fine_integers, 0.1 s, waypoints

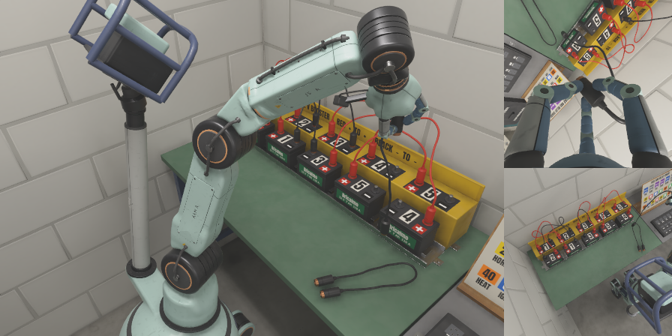R 358 -246 537, 55 16 -82, 79 22 58, 20, tips 0 -17 145, 17 7 145, -17 7 145. Base. Camera -265 -625 949, 45 65 -61, 80 -60 -5
35754,-24647,53650,16252,21505,6885,2001,0,-1726,14512,1677,656,14454,-1747,677,14477,0,0,0

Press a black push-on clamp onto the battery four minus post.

35750,-24697,53665,16247,21500,6900,563,0,-135,13639,-923,-344,12854,852,-617,12780,-12,-37,0
